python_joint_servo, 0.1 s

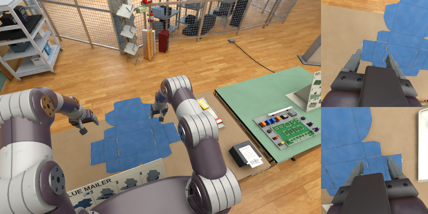R joints 0 60 15 72 9 19 -7, 585 -175 113, 22 5 -97, -1 -100 -6, 70. L joints 4 30 29 82 3 24 -6, 547 216 235, 24 0 -97, 0 -100 0, 74. Torso joints 936. Base. Camera 20 -22 907, 61 -19 -77, -29 -96 0
right.servo_j([-0.003, 1.049, 0.269, 1.265, 0.159, 0.339, -0.128])
right.gripper.move(0.070)
left.servo_j([0.065, 0.532, 0.511, 1.439, 0.046, 0.410, -0.106])
left.gripper.move(0.074)
torso.move(0.936)
base.move(0.000, 0.000, 0.000)

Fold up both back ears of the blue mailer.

right.servo_j([-0.004, 1.108, 0.263, 1.215, 0.162, 0.333, -0.130])
left.servo_j([0.044, 0.692, 0.519, 1.328, 0.091, 0.354, -0.124])
left.gripper.move(0.071)
